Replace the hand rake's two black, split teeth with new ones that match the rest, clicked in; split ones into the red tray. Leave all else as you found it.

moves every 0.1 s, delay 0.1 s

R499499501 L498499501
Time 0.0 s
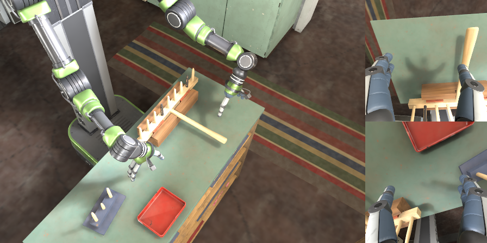C556 R468818407502600499419501441126t500425646i512574647m488574647e398759465 L559814483502600498431500428126t500575645i512426647m488426647e500738546

B495498500
B484492500
L497497502 B470485500
B459479500
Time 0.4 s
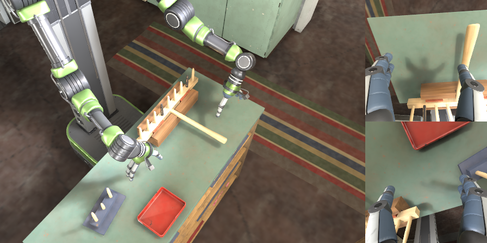C556 R465818408502600499419501441126t500425646i512574647m488574647e395759466 L555815484501600498430500428126t500575645i512426647m488426647e497739547

B455477500
B458479499
B468484499
B483492500
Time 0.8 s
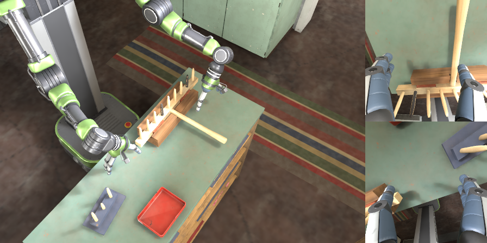C556 R441817414503600499419502442126t500425646i512574647m488574647e375760472 L532812490503600498430500428126t500575645i512426647m488426647e477739553

hold
hold
hold
hold
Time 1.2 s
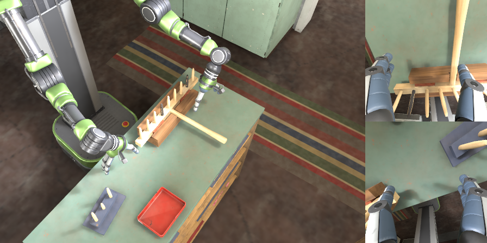C556 R442818414502600499419501441126t500425646i512574647m488574647e372759472 L532815490502600498430500428126t500575645i512426647m488426647e474737553

hold
hold
hold
hold
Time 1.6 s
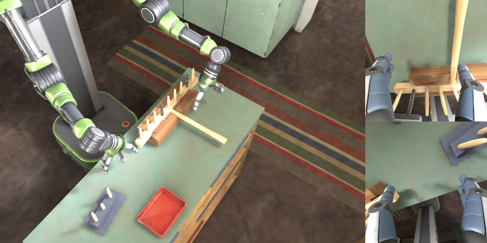C556 R440817414503600499419501442126t500425646i512574647m488574647e371760473 L531813491502600498430500428126t500575645i512426647m488426647e473739554

hold
hold
hold
hold
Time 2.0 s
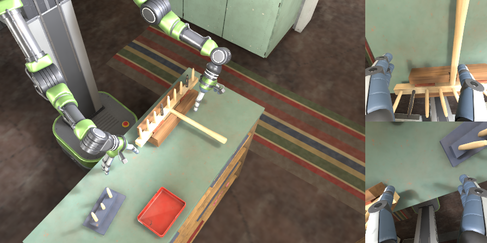C556 R441818414502600499419501441126t500425646i512574647m488574647e371759473 L532814490502600498430500428126t500575645i512426647m488426647e473738554

R505493507497500500500t500505500i500495500m500495500 L506494508498498498500
R514488513493499499500t500512500i500488500m500488500 L517491515497496495500
R527480524487499498500i500489500m500489500 L532485526494493491500
R536473535482499497500t500511499i500490499m500490499 L541478537492491488500
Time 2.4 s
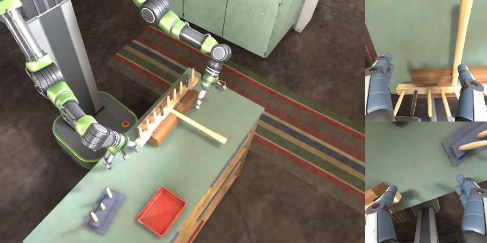C556 R444815416503600494419499441115t500433646i512565647m488565647e371760475 L535812493506600496433501426126t500575645i512426647m488426647e473740556

R541468545478499495500t500511499i500489499m500489499 L545472548491489485500
R541465552476499494500t500511500i500489500m500489500 L544466556491488484500
R538466558476498492500t500512500i500488500m500488500 L539463560492487483500
R535468562477498491500t500513500i500487500m500487500 L533460562492487483500
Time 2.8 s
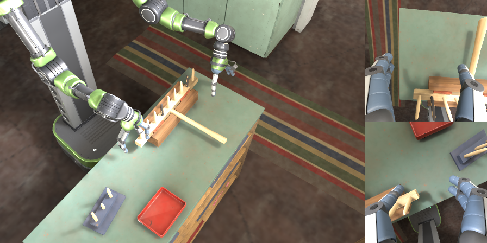C556 R458805431509594468420488442089t500447645i512552647m488552647e371766488 L552802510524596487443503418126t500575645i512426647m488426647e470749567

R532471564479497490500t500512500i500488500m500488500 L525460561493488483500
R530473565480497489500t500512500i500488500m500488500 L518461558495489484500
R528475567481496487500t500503500i500498500m500498500 L511468548496491487500
R526476568482496485500t500510498i500492499m500492499 L505476535498494490500
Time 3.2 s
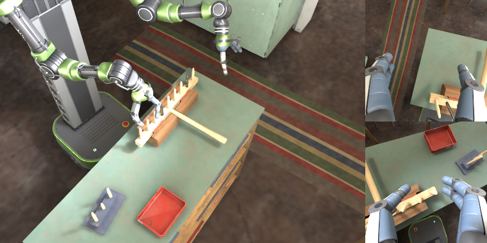C556 R470794453521581446420482443060t500461645i512538647m488538647e367770502 L561788531545588485457506410126t500575645i512426647m488426647e464758580

R525477569483495484500t500501500i500499500m500499500 L501486520499496494500
R524478569483495483500t500509499i500493499m500493499
R523479569484493482500t500501501i500498501m500498501 L499497502
R522480569485492481500t500507500i500494500m500494500 L499499500500500500500
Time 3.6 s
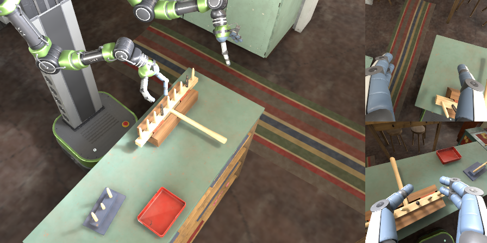C556 R479786478538562432420486442049t500467645i512534646m488534646e362773512 L562784538551585486462508408126t500575645i512426647m488426647e460761584

R522480569486490481500t500498501i500500501m500500501
R521480570486489480500
R520480570487488480500i500502500m500502500
R519481570487486480500
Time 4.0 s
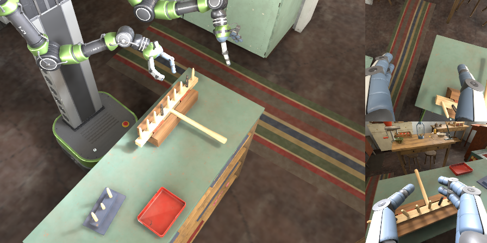C556 R488778502558539428424494435048t500467646i512532647m488532647e358773517 L562784538551585486461508408126t500575645i512426647m488426647e461761584

R517481567488485481500
R514483562489485483500
R510486549492487487500
R507490536494490491500
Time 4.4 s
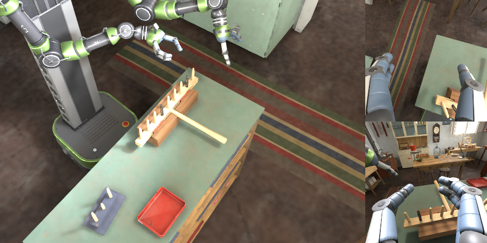C556 R494771525576514436435499424050t500466646i512533647m488533647e359773521 L562784538551585486461508408126t500575645i512426647m488426647e461761584

R503494520
hold
R499499502499499499500
hold
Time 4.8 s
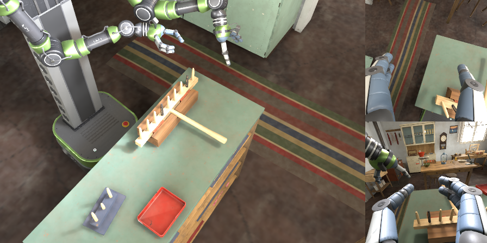C556 R496769533580507441441500420050t500466646i512533647m488533647e360773522 L562784538551585486461508408126t500575645i512426647m488426647e461761584

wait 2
R498499500
R497498500 L498498500
L497497500
R497498500
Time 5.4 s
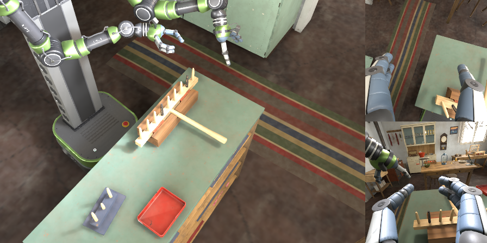C556 R496769533581507441441499419050t500466646i512533647m488533647e359773522 L562784538551585486461508408126t500575645i512426647m488426647e461761584

hold
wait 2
R498500499 L499500500
R498504499e501504500 L499503500e502504500
R498509500e501510500 L498509500e502510500
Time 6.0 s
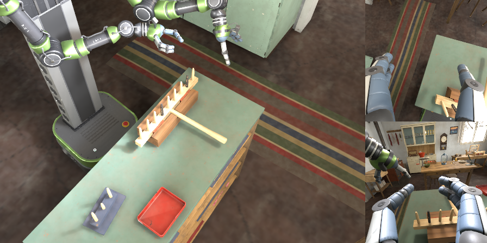C556 R496769533581507441441499419050t500466646i512533647m488533647e359773522 L562783538551585486461508408126t500575645i512426647m488426647e460761584

R499516500e502517500 L498516500e501517500
R499522500e501522500 L498522500e501521500
R499528500e501524500 L499527500e500524500
R498530500e501525500 L499529500e500525500
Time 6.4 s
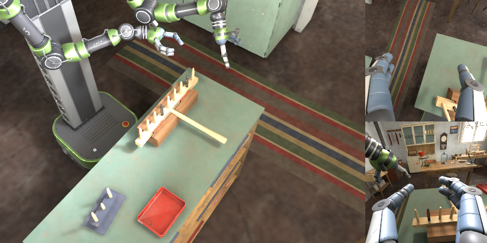C556 R496774533581507441441499419050t500466646i512533647m488533647e359778522 L562789538551585486461508408126t500575645i512426647m488426647e460766584

R498528500e501525500 L498527500e501525500
R498526500e501525500 L498525500e501525500
R498524500e501525500 L498524500e501525500
R498525500e501525500 L499524500e501525500
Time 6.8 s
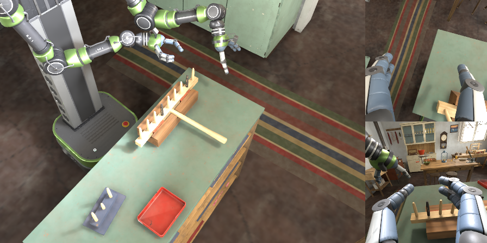C556 R496785533581507441441500419050t500466646i512533647m488533647e359787522 L562799538551585486461508408126t500575645i512426647m488426647e460775584

R499524500e501525500 L499523500e502524499
R499524500e501525500 L499524500e502524500
R499523500e501525500 L498523500e501524499
R498524500e501525500 L498524500e501524500
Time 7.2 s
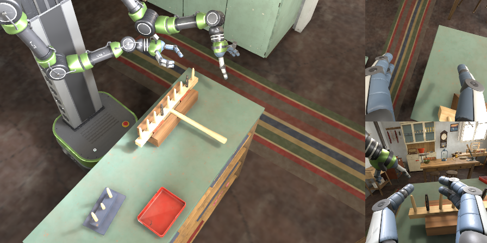C556 R496793533581507441441499419050t500466646i512533647m488533647e359796522 L562807538551585486461508408126t500575645i512426647m488426647e460784584

R498524500e501525500 L498523500e501524500
R498525500e501525500 L499524500e501524500
R499524500e501525500 L499524500e501524500
R499523500e501525500 L499523500e502524499
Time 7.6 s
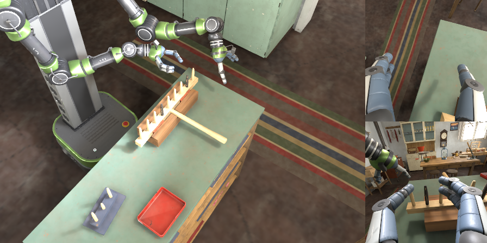C556 R495802533581507441441500419050t500466646i512533647m488533647e359805522 L562817538551585486461508408126t500575645i512426647m488426647e460793584

R499523500e501525500 L498522500e502524499
R499523500e501525500 L498522500e501524499
R498524500e501525500 L498523500e501524500
R498523500e501525500 L499523500e502524499
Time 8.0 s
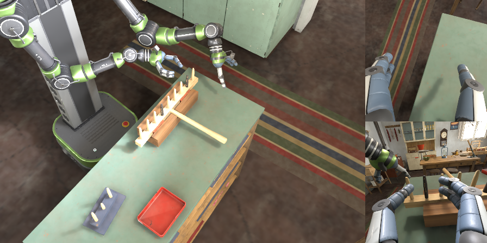C556 R496811533581507441441499419050t500466646i512533647m488533647e359813522 L562825538551585486461508408126t500575645i512426647m488426647e460802584

R498519500e501525500 L499519500e503524499
R499513500e502520500 L499513500e503519499
R499506500
hold
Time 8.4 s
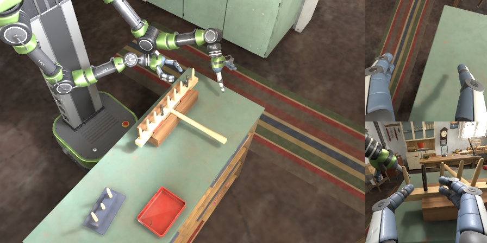C556 R495818533580507441441499419050t500466646i512533647m488533647e359822522 L562833538551585486461508408126t500575645i512426647m488426647e460810584

hold
hold
hold
R505503497501500500500t500505500i500495500m500495500
R512505493501499500500
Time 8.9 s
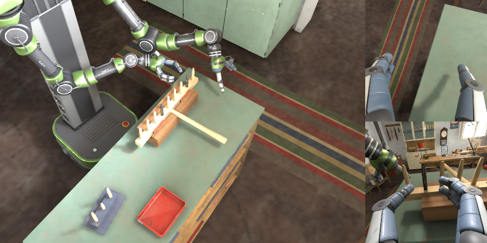C556 R495819533581507441441499419050t500466646i512533647m488533647e359823522 L562833538551585486461508408126t500575645i512426647m488426647e461811584

R519506489t500506500i500495500m500495500
R522506486t500506500i500495500m500495500
R522505485t500506500i500495500m500495500
R521502486t500506500i500495500m500495500
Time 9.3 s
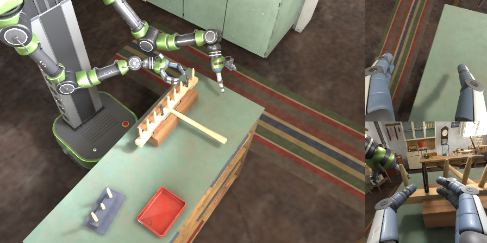C556 R500821530581507442442500419040t500472646i512528647m488528647e363822522 L562833538551585486461508408126t500575645i512426647m488426647e461811584

R515501489t500506500i500495500m500495500
R509499493t500506500i500495500m500495500
R504500496t500506500i500495500m500495500
R501499498t500506500i500495500m500495500
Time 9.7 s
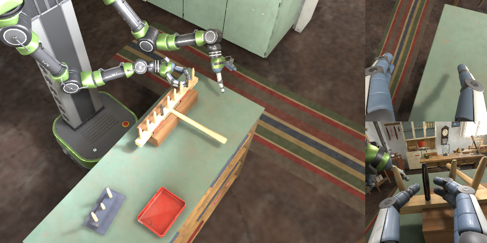C556 R508822525581507442442500419025t500480646i512522647m488522647e368820522 L562833538551585486461508408126t500575645i512426647m488426647e460811584

Rt500506500i500495500m500495500
Rt500506500i500495500m500495500
Rt500506500i500495500m500495500
Rt500500499i500495500m500495500
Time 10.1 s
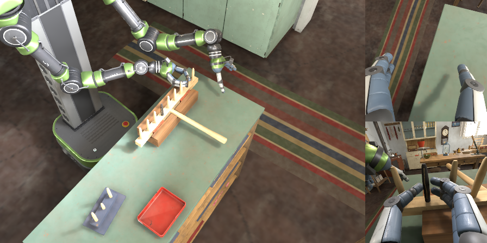C556 R508822525581507442442500419013t500486646i512516647m488516647e369820522 L562833538551585486461508408126t500575645i512426647m488426647e460811584

Ri500495500m500498500
Rt500515493i500491496m500491496
Rt500528485i500482491m500482491
Rt500536477i500475486m500475486
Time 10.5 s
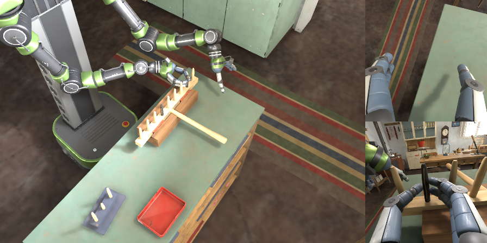C556 R508822525581507442442500419009t500487645i512513647m488513647e369820522 L562833538551585486461508408126t500575645i512426647m488426647e460811584

Rt500534478m500475487
Rt500533479
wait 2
R497497501
R497494501
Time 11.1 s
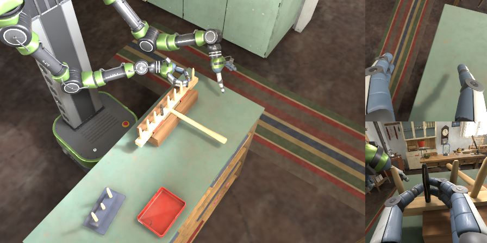C556 R509822525581507442442500419006t500489645i512512646m488513646e369820522 L562833538551585486461508408126t500575645i512426647m488426647e460811584

R497490501
R497485501
R498479500
R498482500
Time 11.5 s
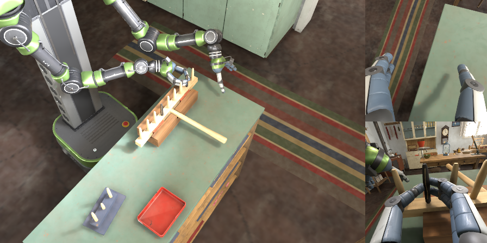C556 R509819525581507442442500419006t500490644i512512646m488513646e369820522 L562833538551585486461508408126t500575645i512426647m488426647e460811584

R499485499
R499489500
R499493500t500531481m500474487
R499496500500500499500
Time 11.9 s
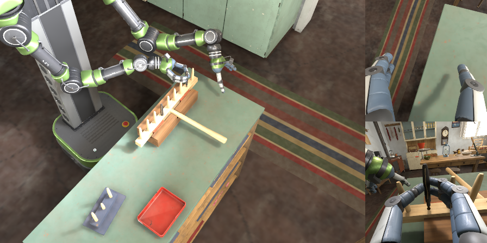C556 R508814525581507442442500419006t500490644i512512646m488513646e369820522 L562833538551585486461508408126t500575645i512426647m488426647e460811584

R498498500
hold
hold
R499499500
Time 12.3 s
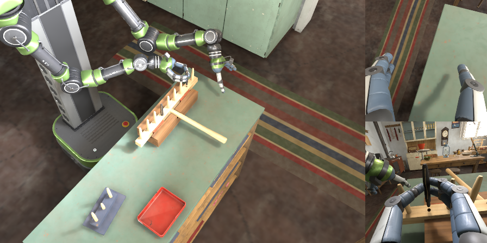C556 R508813525581507442442501419006t500490644i512512646m488513646e369820522 L562833538551585486461508408126t500575645i512426647m488426647e460811584

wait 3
R494489503501501501500
R489478507502502501500
R482460512504504502500
R477449514505506503500
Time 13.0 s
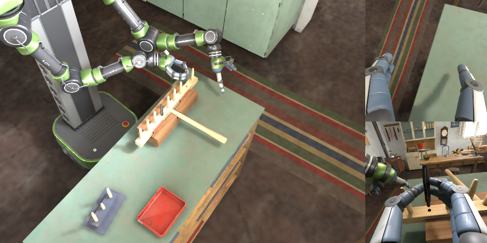C556 R506809526580509441441501420006t500490644i512512646m488513646e369820523 L562833538551585486461508408126t500575645i512426647m488426647e460811584

R475444507506507504500i500474486m500474486
R476450493507507504500
R481464469508508505500
R486478448508509505500 L499499499
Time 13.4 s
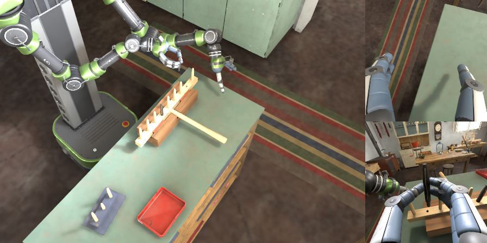C556 R498791527575517436434504425006t500490644i512512646m488513646e370819525 L562833538551585485461508408126t500575645i512426647m488426647e460811584

R490489432509510506500
R492495424511511506500
R493498420512512507500
R493499419512513507500
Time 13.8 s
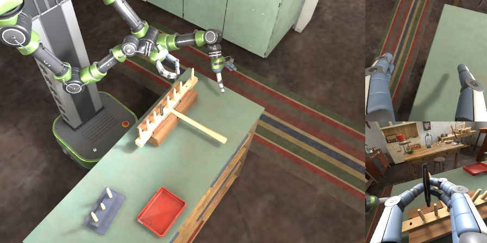C556 R495788503565530430425507434006t500490644i512512646m488513646e373819521 L562833538551585486461508408126t500575645i512426647m488426647e461811584

R493499419512513508500
R493498419512513508500
R493498419512513508500
R493498419512513508500
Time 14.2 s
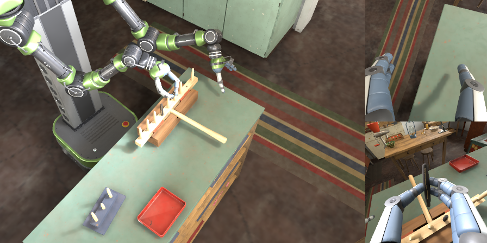C556 R494788478552545427417508445006t500490644i512512646m488513646e380816513 L562833538551585486461508408126t500575645i512426647m488426647e460811584

R493498419512513507500
R493499418512513507500
R493499418512513507500
R493498418511512507500
